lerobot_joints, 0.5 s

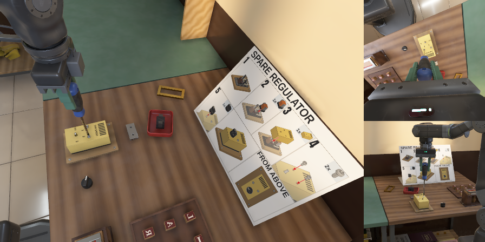R joints 49 18 77 0 85 52, 298 -376 975, 0 0 -100, 98 -19 0, 32. Torso joints 274. Camera -70 -470 1363, 52 -27 -81, -30 -95 12
{"j1.pos": 49.3, "j2.pos": 17.8, "j3.pos": 77.0, "j4.pos": 0.1, "j5.pos": 84.8, "j6.pos": 51.6, "grip.pos": 29, "t1.pos": 274.1}

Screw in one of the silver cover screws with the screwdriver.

{"j1.pos": 49.2, "j2.pos": 18.0, "j3.pos": 76.9, "j4.pos": -0.1, "j5.pos": 85.2, "j6.pos": -13.6, "grip.pos": 20, "t1.pos": 274.1}
